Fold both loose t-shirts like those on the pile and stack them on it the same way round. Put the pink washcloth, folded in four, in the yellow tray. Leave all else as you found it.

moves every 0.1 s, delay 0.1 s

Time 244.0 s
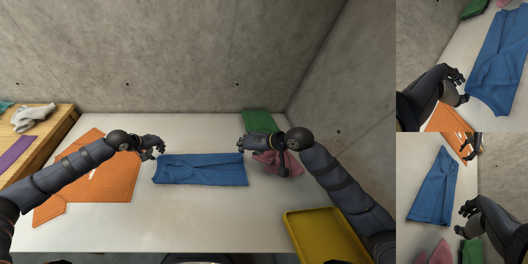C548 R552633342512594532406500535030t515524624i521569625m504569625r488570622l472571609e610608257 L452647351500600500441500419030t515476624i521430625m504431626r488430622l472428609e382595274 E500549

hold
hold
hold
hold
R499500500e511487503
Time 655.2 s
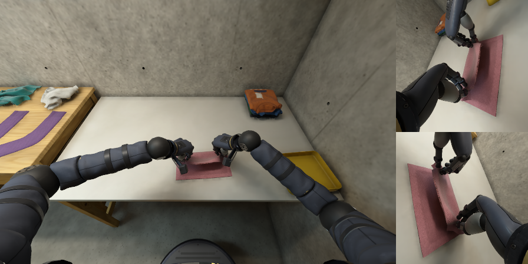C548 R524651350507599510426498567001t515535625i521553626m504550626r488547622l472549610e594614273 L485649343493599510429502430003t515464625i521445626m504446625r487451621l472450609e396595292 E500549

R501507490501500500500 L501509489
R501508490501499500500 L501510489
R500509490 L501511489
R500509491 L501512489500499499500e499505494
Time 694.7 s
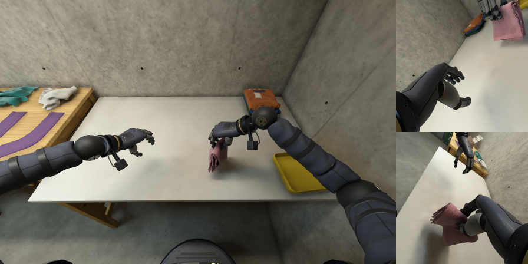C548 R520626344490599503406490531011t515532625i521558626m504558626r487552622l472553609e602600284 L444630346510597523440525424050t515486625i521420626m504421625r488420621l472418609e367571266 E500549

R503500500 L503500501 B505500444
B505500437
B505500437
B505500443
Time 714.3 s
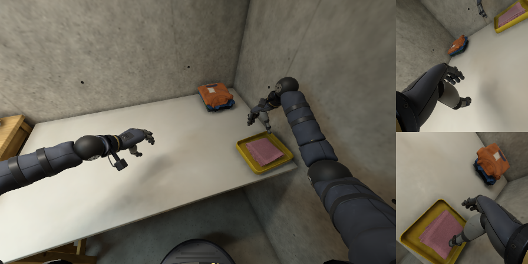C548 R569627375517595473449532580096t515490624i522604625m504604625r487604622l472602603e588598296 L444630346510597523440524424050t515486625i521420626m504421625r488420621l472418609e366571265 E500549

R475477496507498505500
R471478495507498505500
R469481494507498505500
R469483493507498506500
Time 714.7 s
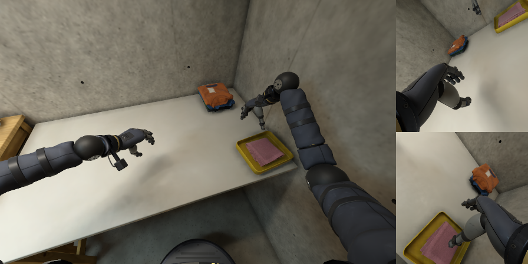C548 R556618373511598485445519581096t515490624i521602625m504604625r487604622l472602603e586601295 L444630346510597523440524424050t515486625i521420626m504421625r488420621l472418609e366571265 E500549

R470485492507499506500
R471488490508500506500
R471489489508500506500
R470491489508501506500
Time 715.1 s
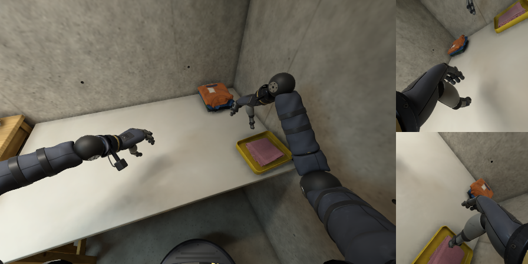C548 R543612370502600497443504582096t515490624i521602625m504604625r487604622l472602603e583606292 L444630346510597523440524424050t515486625i521420626m504421625r488420621l472418609e366571265 E500549

R469491489508501506500
R468492488508501506500
R468494487508502506500
R467496488509503506500
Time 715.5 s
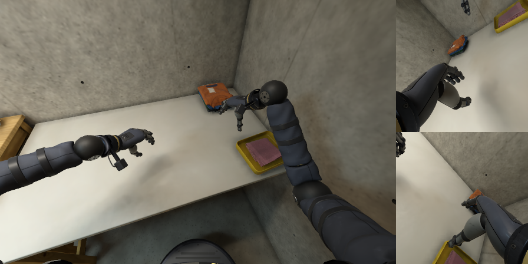C548 R529609365494599509445489583096t515490624i521602625m504604625r487604622l472602603e578612288 L444630346510597523440524424050t515486625i521420626m504421625r488420621l472418609e366571265 E500549

R468497489508503506500
R480498492505502503500
hold
R500500500
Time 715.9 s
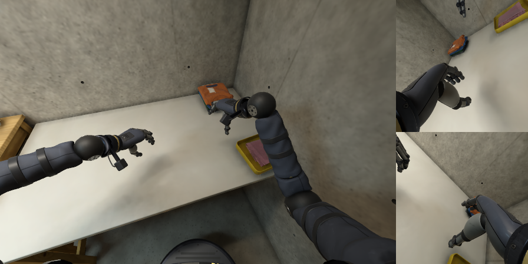C548 R520608362490598518449479583096t515490624i521602625m504604625r487604622l472602603e574616284 L444630346510597523440524424050t515486625i521420626m504421625r488420621l472418609e366571266 E500549

hold
hold
hold
hold
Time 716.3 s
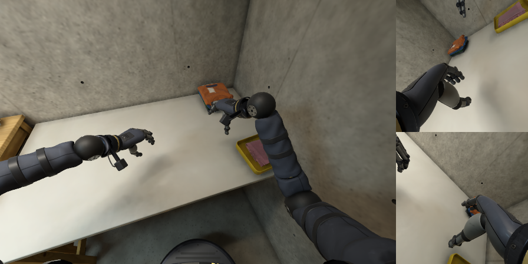C548 R520608362489598518448480583096t515490624i521602625m504604625r487604622l472602603e574616284 L444630346510597523440524424050t515486625i521420626m504421625r488420621l472418609e366571265 E500549

hold
hold
hold
hold
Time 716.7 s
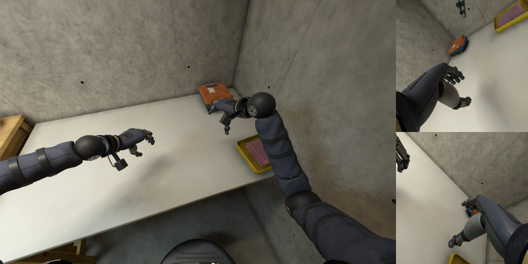C548 R520608362489598517448480583096t515490624i521602625m504604625r487604622l472602603e574616284 L444630346510597523440524424050t515486625i521420626m504421625r488420621l472418609e366571265 E500549

hold
hold
hold
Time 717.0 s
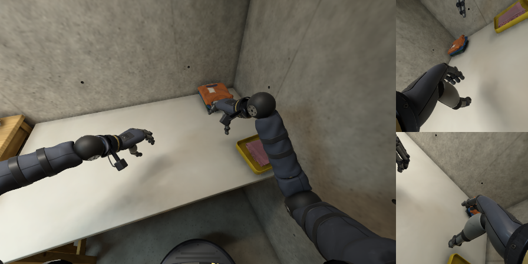C548 R520608362489598517448480583096t515490624i521602625m504604625r487604622l472602603e574616284 L444630346510597523440524424050t515486625i521420626m504421625r488420621l472418609e366571265 E500549

R500500500
done
